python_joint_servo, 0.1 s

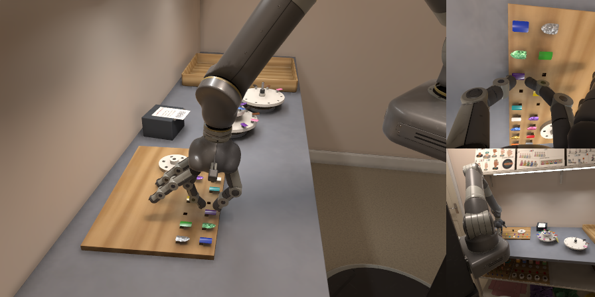R joints -70 48 -19 104 20 32 -19, 386 455 58, 6 6 -100, 73 68 9, 15, tips 0 -20 176, 30 125 157, 0 18 178, -30 125 157. Torso joints 776. Base. Camera -113 880 580, 63 -59 -50, -67 -74 2
arm.servo_j([-1.226, 0.831, -0.336, 1.818, 0.355, 0.563, -0.331])
arm.gripper.move(0.015)
arm.move_thumb(0.000, -0.020, 0.176)
arm.move_index(0.030, 0.125, 0.157)
arm.move_middle(0.000, 0.018, 0.178)
arm.move_ring(-0.030, 0.125, 0.157)
torso.move(0.776)
base.move(0.000, 0.000, 0.000)

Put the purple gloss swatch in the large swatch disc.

arm.servo_j([-1.217, 0.849, -0.324, 1.813, 0.365, 0.545, -0.332])
arm.gripper.move(0.010)
arm.move_thumb(0.000, -0.016, 0.176)
arm.move_index(0.030, 0.124, 0.157)
arm.move_middle(0.000, 0.014, 0.178)
